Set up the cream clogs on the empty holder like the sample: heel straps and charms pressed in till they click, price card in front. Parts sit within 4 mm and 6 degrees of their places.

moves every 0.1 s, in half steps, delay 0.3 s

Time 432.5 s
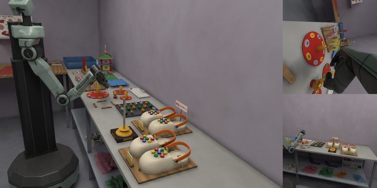C519 R427646701553577535448497585013t522534629i523579631m508552590r487549580e354657650

R501500496
hold
hold
hold
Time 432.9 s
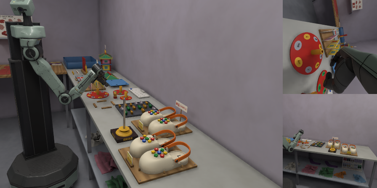C519 R425646709551577538443497582013t522534629i523579631m508552590r487549580e354657654

hold
R512500513497512504500
R526500524494524507500
R532500531494530511500
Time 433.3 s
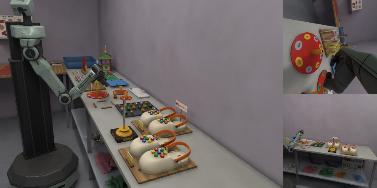C519 R425646708551577538443497582013t522534629i523579631m508552590r487549580e354657654

R536502534494532511500
R538500535496534511500
R536500534496534511500
R536500534496534511500
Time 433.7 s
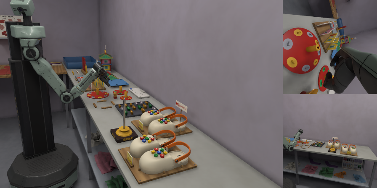C519 R432646714551582524462497592013t522534629i523579631m508552590r487549580e357655659

R538500535498534512500
R538502535499534512500
R538502533499534512500
R538500533500534510500
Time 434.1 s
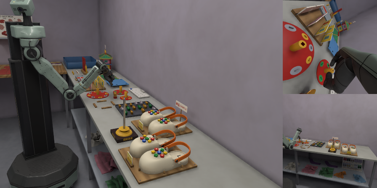C519 R440647721547588508487498599013t522534629i523579631m508552590r487549580e361651666

R538500533502534511500
R538500533501534513500
R538502533501534513500
R539502531504534511500
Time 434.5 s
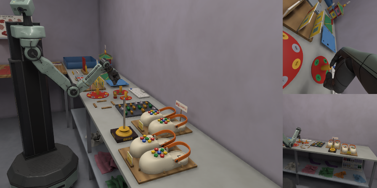C519 R448648728538592497514498599013t522534629i523579631m508552590r487549580e365646672

R539500531504532509500
R539500531506532509500
R539502531506534511500
R540502531506534511500
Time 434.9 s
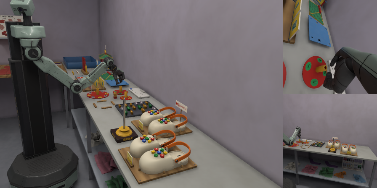C519 R456648735527596490538499592013t522534629i523579631m508552590r487549580e370640679

R540500531508534510500
R539502529509534508500
R539502529509534508500
R539500529511534508500
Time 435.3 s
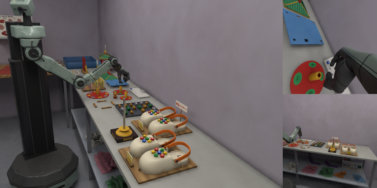C519 R465649742514598489561500579013t522534629i523579631m508552590r487549580e375631685

R539502529511534506500
R539506529511534506500
R537514528511532506500
R528538522509526504500
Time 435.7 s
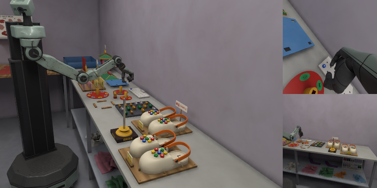C519 R473650749505600493579500561013t522534629i523579631m508552590r487549580e379622690

R519560514508518502500
R511558506504510499500
R506544501
R500524500
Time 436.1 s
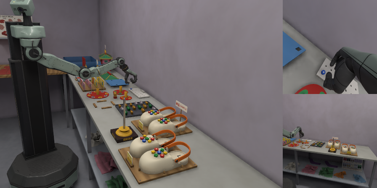C519 R479658754499600499590501544013t522534629i523579631m508552590r487549580e382615693

hold
R500500500
hold
hold
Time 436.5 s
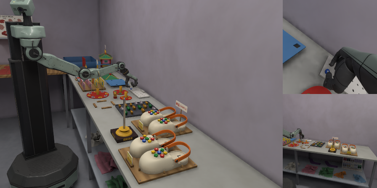C519 R480664754500600500590500543013t522534629i523579631m508552590r487549580e381616693

R500506498500502500500
R500514498
R498516500
R498514500
hold
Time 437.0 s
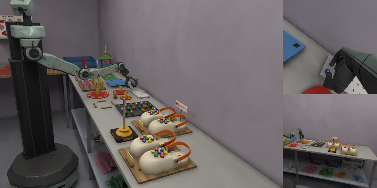C519 R480665754500600500591500542013t522534629i523579631m508552590r487549580e381617693

hold
Rt500502500i500498500
Rt500505500i501495500
hold
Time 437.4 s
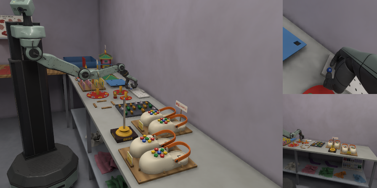C519 R480667754500600500591500542013t522534629i523579631m508552590r487549580e381617693

Ri501495500
Ri500495500
Rt500501500i500495500
Rt500502500i500495500
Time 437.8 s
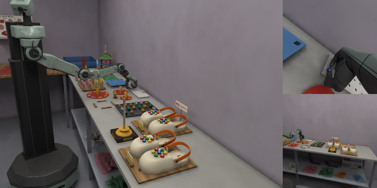C519 R480667754500600500591500542005t523538629i524574631m508552590r487549580e381617693

Rt500499499i500499499
Rt500502498i500497498m500500497r500500497
Rm500500496r500500496
Rt501504499i501496499
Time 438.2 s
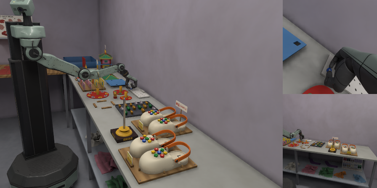C519 R480667754500600500591500542004t522539629i524571631m508552590r487549580e381617693

R500492498m500500496r500500497
R500484498m500500496r500500497
R500472500t500504498m500500496r500500497
R500468500m500500496r500501497
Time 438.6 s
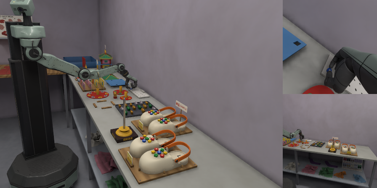C519 R480666754500600500591500542004t523538629i524570631m508552585r487549575e381617693

R500478500
R500492500m500501497r500501497
hold
hold
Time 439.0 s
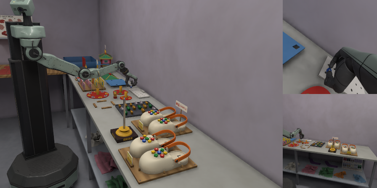C519 R480661754500600500591500542004t522538629i525570631m508552580r487550572e381616693

hold
hold
R491482474502490500500
R483464445502480500500
R481454426500472500500
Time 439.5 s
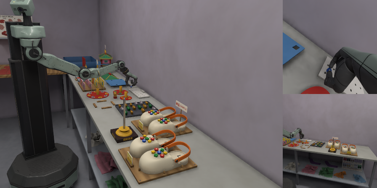C519 R480661754500600500591500542004t522538629i525570631m508553578r487550570e381616693

R478448420500468500500
R477446417500468502500
R475446417500468502500
R476446419500468502500
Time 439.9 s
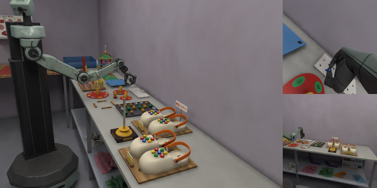C519 R476651740501600501581499559004t522538629i525570631m508553578r487550570e381625683

R479450424500470502500
R483458437500474502500
R486470452499480504500
R491484474
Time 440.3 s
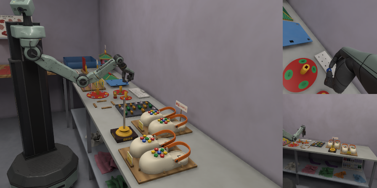C519 R471640722502600501565498576004t522538629i525570631m508553578r487550570e384627672

R498494491500496502500
hold
hold
hold
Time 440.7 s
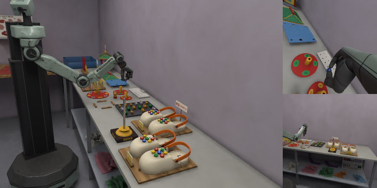C519 R469635716500600501558499582004t522538629i525570631m508553578r487550570e386625669

B500500491
B500500477
R501498496 B500500463
B500500457
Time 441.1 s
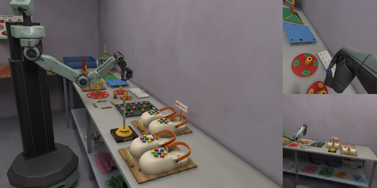C519 R469635714500600500558500581004t522538629i525570631m508553578r487550570e386625668

B500500458
R500500500 B500500468
B500500483
R499500504 B502500495
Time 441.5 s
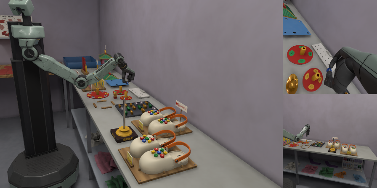C519 R474635692500600501568500574004t522538629i525570631m508553578r487550570e386625656

B507500498
B514500495
B520500492
B527500489
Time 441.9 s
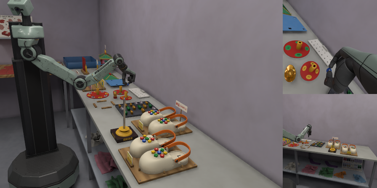C519 R476635685500600500570500571004t522538629i525570631m508553578r487550570e387625652

B533500486
B539499484
B544499482
B548499481
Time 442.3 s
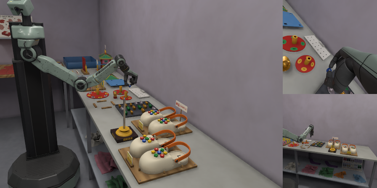C519 R482635669500600500572500569004t522538629i525570631m508553578r487550570e392625639

B552499480
B556499478
R498500498 B559499477
B561499475
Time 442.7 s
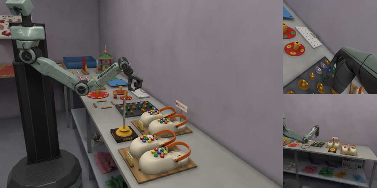C519 R493635638500600500577500564004t522538629i525570631m508553578r487550570e401625614

B561498475
B562498474
B562498476
B561499477
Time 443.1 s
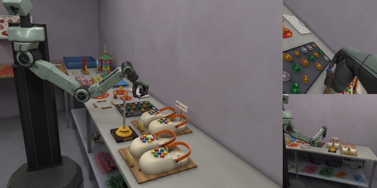C519 R503635599500600501581500558004t522538629i525570631m508553578r487550570e409625582

B560499477
B557499477
B554499478
B550499480
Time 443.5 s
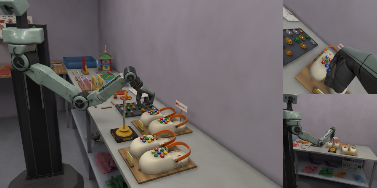C519 R510635559500600501585500552004t522538629i525570631m508553578r487550570e416625549

B545499481
R499500504 B541499483
B536499486
R500498502 B529499489
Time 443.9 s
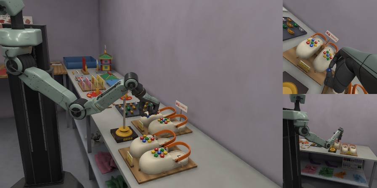C519 R514636524500600501589500546004t522538629i525570631m508553578r487550570e419625521

B523499492
R499498504498500500500t501503499i500496497r500501500 B517500495
B510500497
hold
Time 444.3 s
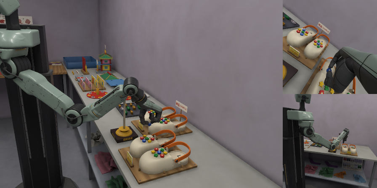C519 R515635504500600501590499543004t522538629i525570631m508553578r487550570e420625504

hold
Ri500498499
Rt500503499m500500502r500499502
Rm500500503
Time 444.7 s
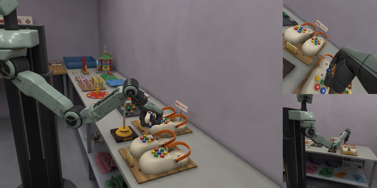C519 R516635501500600500591500542004t523538629i524570630m508553578r487551570e421625501

R500500498r500499502
Rm500500502r500500502
hold
hold
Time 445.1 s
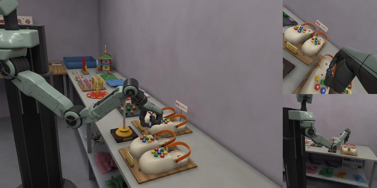C519 R516635501500600500591500542004t523538629i524570630m508553581r487550571e420625501

R502530498
R504560499
R502562498
R502542498
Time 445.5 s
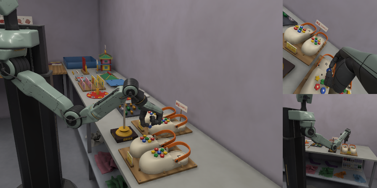C519 R516638501500600500591500542004t523538629i524570630m508553582r487550573e420626501

R500522500
hold
hold
hold
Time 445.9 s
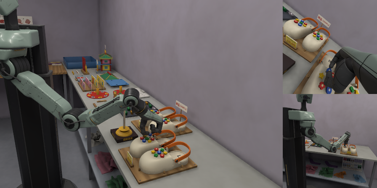C519 R516648500500600500591500542004t523538629i524570630m508553582r487550573e417630502

hold
R500502500500498500500
R502502502
hold
R500500502
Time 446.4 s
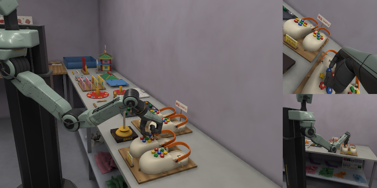C519 R516648500500600500590500543004t523538629i524570630m508553582r487550573e417630502

R498506500
R500510500
R500508500
hold
